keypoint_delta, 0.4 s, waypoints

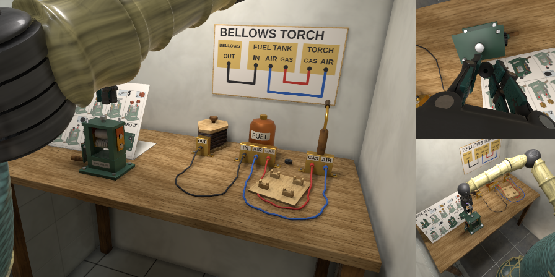R -334 220 999, 0 100 1, -68 -1 73, 26. Base. Camera 474, 1 34 94, 100 -3 0

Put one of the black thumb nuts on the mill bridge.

R553518482500499511500500487 B500500500
